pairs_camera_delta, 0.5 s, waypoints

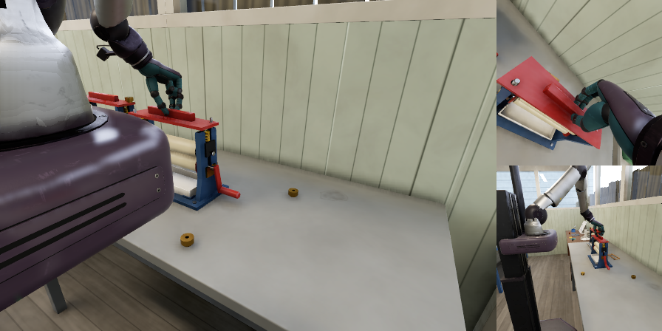R -220 -156 736, 20 94 27, 51 -34 79, 13, tips 16 33 124, 24 61 125, 7 61 125, -10 43 56, -22 42 51. Base. Camera 397, 2 -92 -40

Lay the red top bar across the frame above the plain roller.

position x=-1 y=+8 z=+4 grip=-1 thumb thumb_x=+0 thumb_y=-1 thumb_z=+0 index index_x=+0 index_y=+1 index_z=+0 middle middle_x=+0 middle_y=+1 middle_z=+0 ring ring_x=+0 ring_y=+0 ring_z=+0 little little_x=+0 little_y=+0 little_z=+0 | base forward=+0 left=+0 turn_left=+0.0
